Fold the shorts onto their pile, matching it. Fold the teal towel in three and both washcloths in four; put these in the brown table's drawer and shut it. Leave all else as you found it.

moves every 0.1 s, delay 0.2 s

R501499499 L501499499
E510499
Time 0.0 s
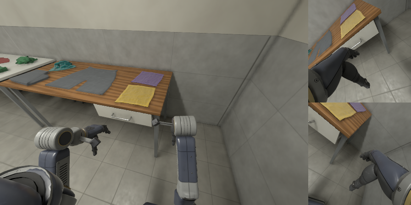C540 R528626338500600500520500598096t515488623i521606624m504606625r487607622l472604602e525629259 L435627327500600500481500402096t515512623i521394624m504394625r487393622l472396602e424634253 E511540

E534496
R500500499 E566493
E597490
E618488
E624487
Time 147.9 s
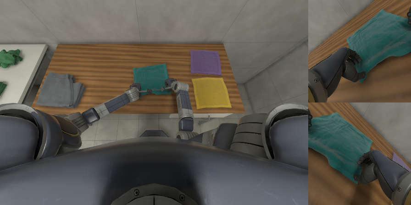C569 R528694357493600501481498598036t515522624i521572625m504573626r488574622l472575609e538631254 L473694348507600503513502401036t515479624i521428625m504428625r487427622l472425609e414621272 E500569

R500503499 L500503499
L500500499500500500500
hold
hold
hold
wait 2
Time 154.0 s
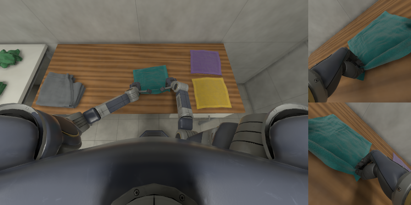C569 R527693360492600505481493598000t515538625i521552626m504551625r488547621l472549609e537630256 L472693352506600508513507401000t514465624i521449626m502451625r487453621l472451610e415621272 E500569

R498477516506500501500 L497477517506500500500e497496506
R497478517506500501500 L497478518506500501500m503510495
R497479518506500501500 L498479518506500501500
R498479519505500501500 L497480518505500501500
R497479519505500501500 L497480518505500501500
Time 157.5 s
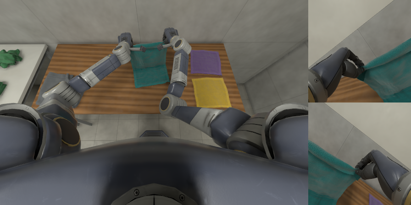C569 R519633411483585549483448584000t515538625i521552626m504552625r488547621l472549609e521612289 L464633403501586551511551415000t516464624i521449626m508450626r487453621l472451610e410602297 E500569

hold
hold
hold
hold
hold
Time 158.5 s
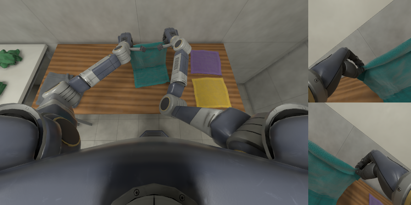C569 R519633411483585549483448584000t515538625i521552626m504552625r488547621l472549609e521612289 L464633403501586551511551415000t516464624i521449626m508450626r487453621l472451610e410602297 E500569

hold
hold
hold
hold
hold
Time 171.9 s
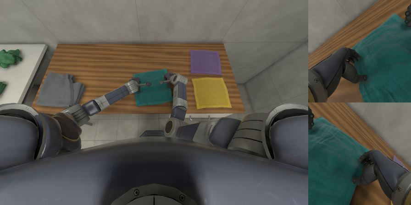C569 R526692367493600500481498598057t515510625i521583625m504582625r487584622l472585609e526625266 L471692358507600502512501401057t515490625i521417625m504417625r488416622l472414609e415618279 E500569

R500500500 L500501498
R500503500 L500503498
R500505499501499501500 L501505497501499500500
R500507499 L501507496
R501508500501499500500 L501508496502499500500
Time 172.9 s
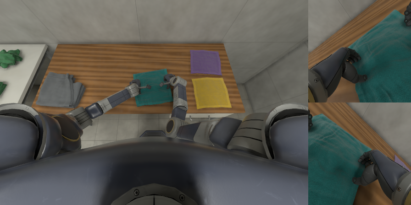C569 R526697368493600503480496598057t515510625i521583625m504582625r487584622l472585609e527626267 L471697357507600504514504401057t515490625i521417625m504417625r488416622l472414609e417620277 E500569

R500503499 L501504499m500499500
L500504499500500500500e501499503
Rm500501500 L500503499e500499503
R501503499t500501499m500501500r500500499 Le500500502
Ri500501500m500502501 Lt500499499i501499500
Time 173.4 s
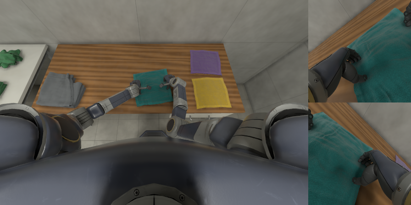C569 R526699369493600504479495598057t515510625i521583625m504582625r487584622l472585609e528626269 L471699358507600505514504401057t515490625i521417625m504418625r488416621l472414609e418621278 E500569

Rt500505500i500495500m500496501r500495500l500494500 Lt500495499i500505500m500504500r500505500l500504500
Rt500506500 Lt500495500
Rm500495500l500494500 Lt500494500m500505500r500505500l500504500
Rt500505500i500495500m500495500r500495500l500494500 Lt500495500i500505500m500504500r500505500l500504500
Rt500505500i500495500m500495500r500495500l500494500 Li500505500m500504501r500505500l500504500
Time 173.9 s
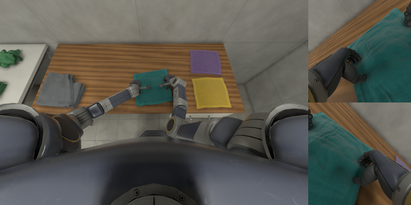C569 R526699369492600504479495598051t515513624i521579625m504579625r487580622l472580609e528626269 L471699358507600505514505401052t515487624i521420625m504420625r488420622l472418609e418620278 E500569

Ri500495500m500495500r500495500l500494500 Lt500496500i500505500m500504500r500505500l500504500
Rt500504500i500495500m500495500r500495500l500494500 Lt500496500i500505500m500504500r500505500l500504500
Rt500504500i500495500m500496500r500495500l500494500 Lt500496500i500505500m500504500r500505500l500504500
Rt500504500i500495500m500496500r500495500l500495500 Lt500496500i500505500m500504501r500505500l500504500
Rt500504500i500495500m500496500r500495500l500495500 Lt500496500i500505500m500504501r500505500l500504500
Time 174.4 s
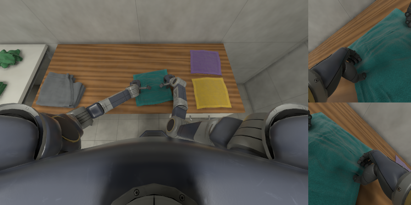C569 R526699369492600504479494598041t515518624i521574625m504573625r487573622l472571609e528626269 L471699358507600506514505401042t515483624i521426625m504425624r488426622l472424609e418620278 E500569

Rt500505500i500495500m500496501r500494500l500495500 Lt500496500i500505500m500504501r500505500l500505500
Rt500505500i500494500m500496501r500494500l500495500 Lt500496500i500505500m500504500r500505500l500505500
Rt500505500i500494500m500496501r500494500l501495500 Lt500496500i500506500m500504500r500505500l500505500
Rt500505500i500494500m500495500r500494500l501495500 Lt500496500i500506500m500504500r500506500l500505500
Rt500505500i500493500m500495500r500494500l500495500 Lt499496500i500506499m500504500r500506500l500506500
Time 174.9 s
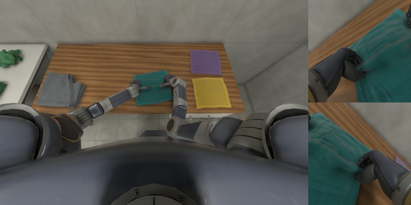C569 R526699369492600504479494598029t515523624i521568626m504567625r487566622l472563609e528626269 L471699358507600506514505401032t515478624i521431626m504431625r488432622l472431609e418620278 E500569

Rt500505500i500493499m500495500r500494499l500496500 Lt499496500i500507500m500504501r500506500l501506500
Rt500506500i500493500m500496501r500493499l500496500 Lt500495500i500506500m500503501r500506500l501506500
Rt499506500i500493500m500496501r500494499l500495500 Lt500495500i500505500m500503501r500506499l500506500
Rt499506500i500494500m500496501r500495500 Lt500495500i500508499m500504500r500506499l500506500
Rt500506500i500491499m500495500r500495500l500495500 Lt500495500m500504500r500506499l500506500
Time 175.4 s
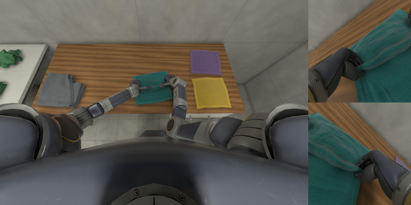C569 R526699369492600504479494598015t516529625i521560626m504560625r487558622l472556609e528626269 L471699358507600506514505401021t515473624i521438626m504437625r488439622l473439610e418620278 E500569

Rt500507500i500491499m500495500r500495500l500495500 Lt500495500i500507500m500504501r500505500l500506500
Rt500508499i500491498m500494499r500494500 Lt500494500i500506500m500503501r500505500l500506500
Rt500510498i499492498m500497499r500494500 Lt500493500i500507500m500503501r500505500l500505500
Rt502524492i498486495m500493497 Lt500492499i500509498m500504500r500506500
Rt503535485i497480491m500490495 Lt500496499i500503499m500505500r500506500
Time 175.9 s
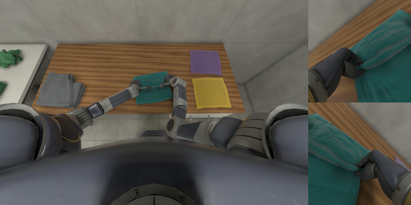C569 R526698369492600504479494598008t515532626i522553626m504556626r487551622l472549609e528626269 L471699358507600506514505401010t515469625i521445627m504443625r488446622l472448610e418620278 E500569

Rt504538482i497478490m501489495 Lm500505500
Lm500505500
Lm500505500r500502499
Lt500488497i499506498m500501499
Lt502475492i499512495m500504497
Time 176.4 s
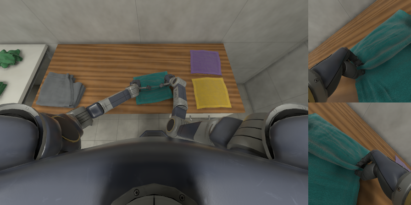C569 R526698369492600504479494598004t516535625i523554627m505555626r487548622l472549609e528626269 L471699358507600506513505401008t515471626i521449626m504449626r488452622l472451610e418620278 E500569

Lt503464486i498518492m500507496
Lt504461483i498520490m501508496
Lm501508496
hold
hold
Li498522490
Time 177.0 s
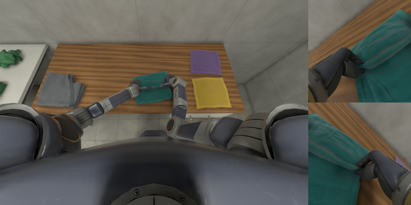C569 R526698369492600504479494598004t516535625i523554627m505555626r487548622l472549609e528626269 L471699358507600505513504401004t515467625i521448626m505449625r487452622l472451610e418620278 E500569

hold
hold
hold
Lm500509496
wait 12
R500497497500500500500 L500497498501499501500
R500489497501500501500 L500489498502499501500
R501479498503500501500i496477490e499502490 L500479498504500500500
R501472498505500501500e500502489 L500471498505500500500
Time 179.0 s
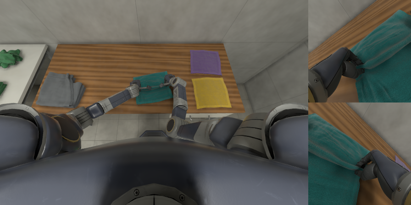C569 R526698368492600504479494598004t516535625i523554627m505555626r487548622l472549609e528626268 L471698358506600506514505401004t515467625i521448626m503449625r487452622l472451610e418621278 E500569

R501469498505500501500 L500469499505500501500
R502470498505500501500 L500470500505500501500e492496499
R501470499505500501500 L501470501505500501500e492495500
R501470499504501501500 L501470501504501501500e492495501
R502468498504502501500 L501469501503502501500e491494502
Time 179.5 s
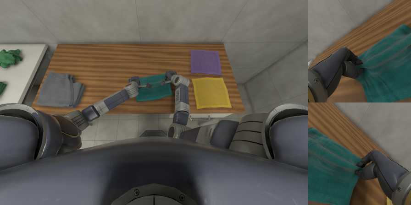C569 R526683368491599513479486597004t516535625i523554627m505555626r487548622l472549609e530628261 L471684358505599515514514402004t515467625i521447626m503449625r487452622l472451610e414620274 E500569

R502467497503502501500 L500467502503503501500e491493504
R502470497503503501500 L500469504503503500500e492492505
R502475498503503501500 L501475506503503500500e493492507
R502482502502505500500 L501482511503505500500e493491511
R501487506502506500500 L500487517502506500500i498523489
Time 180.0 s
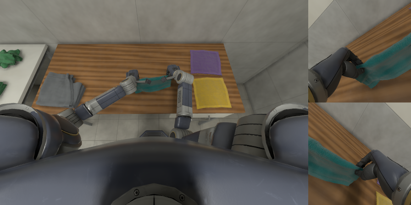C569 R527666368490597520483478596004t516535625i523554627m505555626r487548622l472549609e531629256 L471666360505598521510521403004t515466625i521447626m503449625r487452622l472451610e409616275 E500569

R501491509502506500500 L499491522502506500500
R501494511502506500500 L500494523502506500500
R501497510501505500500 L500496520502505500500
R501498507501503500500 L500497515502503500500
R501498503 L500498507
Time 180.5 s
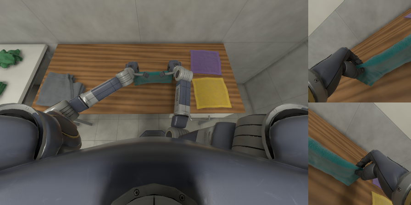C569 R527659372492597525494475597004t516535625i523554627m505555626r487548622l472549609e526627258 L472660370507597524500524403003t516466625i521447626m503449626r487452622l472451610e406611282 E500569

R501499500
hold
hold
hold
hold
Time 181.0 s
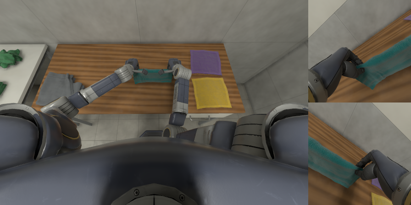C569 R527659374492596526496474596004t516535625i523554627m505555626r487548622l472549609e524625260 L471659375508596526497526403003t516466625i521447626m503449626r487452622l472451610e406609285 E500569

hold
hold
hold
hold
hold
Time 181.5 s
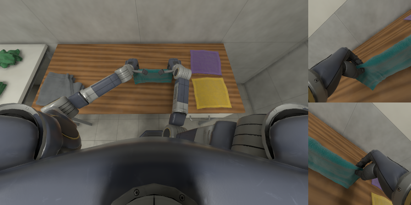C569 R527659374492596526496474596004t516535625i523554627m505555626r487548622l472549609e524625260 L471659375508596526497526403003t516466625i521447626m503449626r487452622l472451610e406609284 E500569

hold
hold
hold
hold
hold
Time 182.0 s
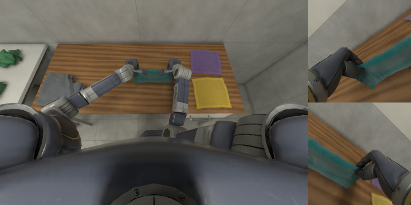C569 R527659374492596526496474596004t516535625i523554627m505555626r487548622l472549609e524625260 L471659375508596526497526403003t516466625i521447626m503449626r487452622l472451610e406609284 E500569

hold
hold
hold
hold
hold
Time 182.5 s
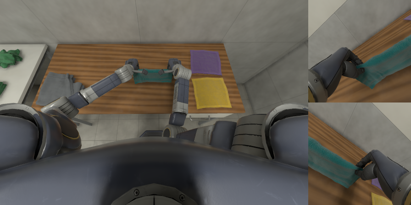C569 R527659374492596526496474596004t516535625i523554627m505555626r487548622l472549609e524625260 L471659375508596526497526403003t516466625i521447626m503449626r487452622l472451610e406609284 E500569

hold
hold
hold
hold
hold
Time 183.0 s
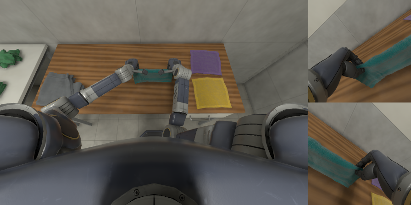C569 R527659374492596526496474596004t516535625i523554627m505555626r487548622l472549609e524625260 L471659375508596526497526403003t516466625i521447626m503449626r487452622l472451610e406609284 E500569

hold
hold
R501500499 L501500499
R501505500501500500500 L501505501e501499503
R501510501502500500500 L500510502502501500500e503502500
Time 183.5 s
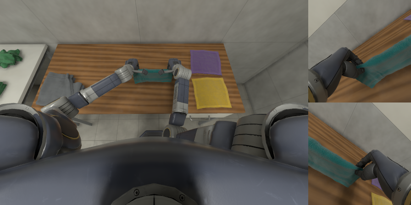C569 R527659374492596526496474596004t516535625i523554627m505555626r487548622l472549609e524625260 L471659375508596526497526403003t516466625i521447626m503449626r487452622l472451610e406609284 E500569

R501514501503501501500 L500514501503501500500e505507495
R501517500504501501500 L500516500504500500500e508511492
R501516497504500500500 L501515497504500500500e508512490
R501513493503500500500 L501513493503500500500e507511487
R500512487503500500500 L500512488503499500500e505512483
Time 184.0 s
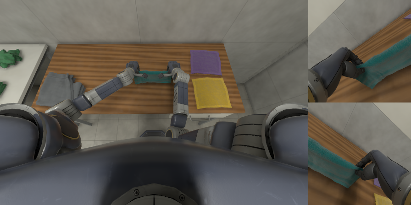C569 R528666375492595530497469595004t516536625i523554627m505555626r487548622l472549609e526627258 L471666376508595530496530405003t516466625i521447627m503449626r487452622l472451610e408612282 E500569

R500511482503500500500 L500511483503500500500
R500510479503500500500 L500510479503500500500
R500510478503500500500e522504479 L500509478503500500500
R501510480503500500500e517502481 L501510480503500500500
R500509482503499500500e503499483 L501511482503500500500
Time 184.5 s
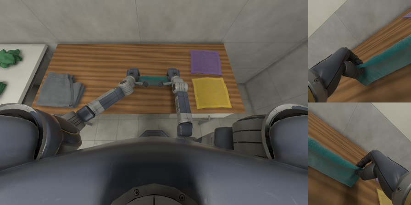C569 R527673368492593536497464593004t516536625i523554627m505555626r487548622l472549609e536630249 L471673368508593535497535407003t516466625i521446627m503448626r487452622l472451610e411619272 E500569

R500511483502499500500e479494485 L500511483503500500500
R500512482502500500500e464489487 L499511483502500500500i497524489
R500512482502500500500e464487490 L500512483502500500500
R500512483502500500500e469487493 L500512484503500500500t503465484
R501512484503500500500e474488495 L501512484503500500500
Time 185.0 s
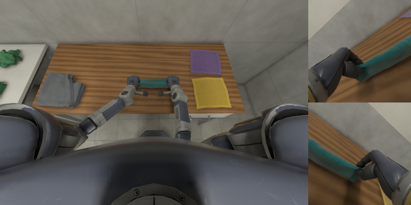C569 R527679359491591540497459591004t516536625i523554627m505555626r487548622l472549609e532628239 L471679359508591540497540409003t516465625i522446627m503448626r487452622l472451610e414624258 E500569

R502512484503500499500e478489497 L501512483503500500500
R501512484503500499500e482491497 L501512483502500500500
R500512484503499500500e486492498 L500511484502500500500
R501512484502499500500e488493499 L500512484502500500500
R501512484502500500500e487493501 L500512484502500500500
